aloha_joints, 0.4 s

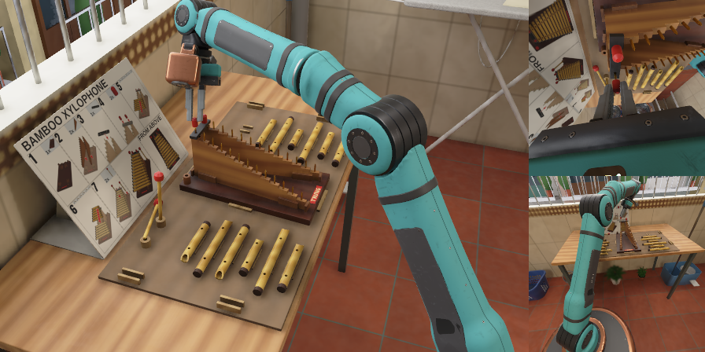R joints 41 32 57 22 111 -130, 738 -480 976, -3 49 -87, -100 -5 0, 13. Camera 432 609 1646, 10 -79 -60, -99 -13 0
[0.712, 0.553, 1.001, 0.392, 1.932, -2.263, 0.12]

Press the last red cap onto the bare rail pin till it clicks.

[0.713, 0.551, 1.031, 0.389, 1.906, -2.275, 0.00]
